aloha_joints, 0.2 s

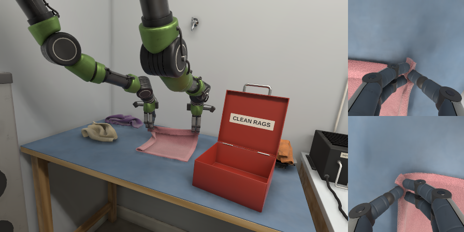R joints 1 22 56 25 -34 143, 680 -201 81, 14 1 -99, -93 -35 -13, 0, tips 0 -12 144, 12 3 146, -12 3 146. L joints -25 22 52 -44 -38 -118, 639 21 68, 17 0 -99, 97 18 17, 0, tips 0 11 145, 12 -2 147, -12 -4 147. Torso joints 798. Base. Camera -257 -481 397, 89 38 -25, 41 -91 7
[-0.439, 0.391, 0.903, -0.760, -0.661, -2.052, 0.00, 0.000, 0.011, 0.145, 0.012, -0.002, 0.147, -0.012, -0.004, 0.147, 0.011, 0.380, 0.972, 0.434, -0.590, 2.494, 0.00, 0.000, -0.012, 0.144, 0.012, 0.003, 0.146, -0.012, 0.003, 0.146, 0.798, 0.000, 0.000, 0.000]

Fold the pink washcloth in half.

[-0.435, 0.403, 0.888, -0.760, -0.656, -2.053, 0.02, 0.000, 0.019, 0.144, 0.012, -0.018, 0.146, -0.012, -0.019, 0.146, 0.010, 0.394, 0.954, 0.435, -0.585, 2.494, 0.00, 0.000, -0.012, 0.143, 0.012, 0.010, 0.145, -0.012, 0.010, 0.145, 0.798, 0.000, 0.000, 0.000]
